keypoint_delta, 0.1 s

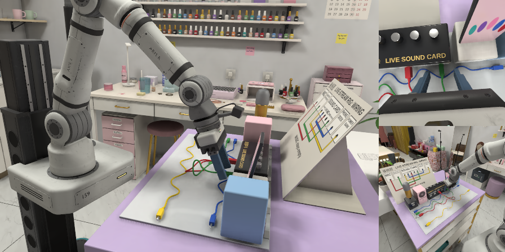R 105 354 682, 37 92 -11, -28 0 -96, 56. Camera 412, 1 32 95, 100 -3 0

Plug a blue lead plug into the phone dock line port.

R492492503504498497502498498
